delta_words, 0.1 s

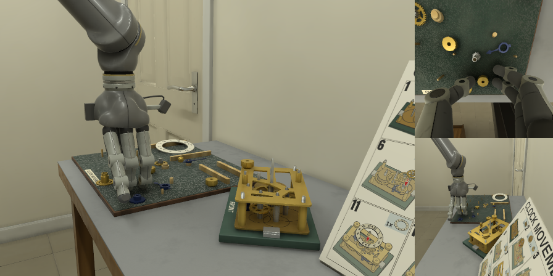R -166 233 661, 0 100 0, 46 0 -89, 36, tips 0 -31 176, 30 28 178, 0 28 178, -30 125 157. Base. Camera 267, 0 22 97, 100 -1 0

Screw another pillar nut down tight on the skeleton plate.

R right 0 close 5t500504500i500496500m500496500r500500500 B500500500
